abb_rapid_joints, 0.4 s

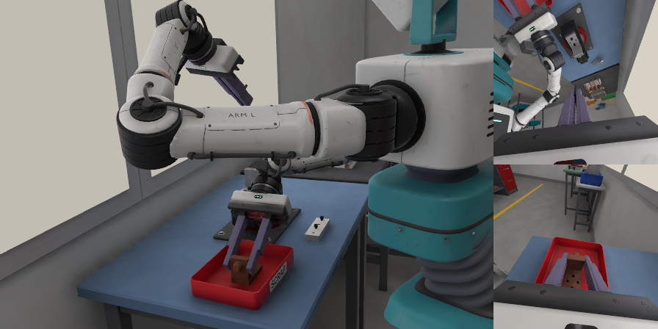R joints 60 -4 -83 76 -81 49 -52, 308 285 907, -34 75 -57, 91 41 0, 40. L joints 92 60 -59 105 -57 77 148, 443 131 1213, 14 -73 -67, 99 12 8, 4. Torso joints 391. Base. Camera -344 812 1355, 73 -63 -27, -66 -75 -6
T_ROB_R: MoveAbsJ [59.6,-4.4,-83.3,75.6,-81.4,49.0,-51.7], vmax, fine, tool0;
T_ROB_R: g_MoveTo 39.6;
T_ROB_L: MoveAbsJ [91.5,59.7,-59.4,105.4,-57.3,77.4,147.5], vmax, fine, tool0;
T_ROB_L: g_MoveTo 4.2;
Set_torso [391.4];
Set_base [0.0,0.0,0.0];

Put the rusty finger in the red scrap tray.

T_ROB_R: MoveAbsJ [59.7,-4.5,-83.4,75.5,-81.5,49.1,-51.5], vmax, fine, tool0;
T_ROB_R: g_MoveTo 65.6;
T_ROB_L: g_MoveTo 0.4;
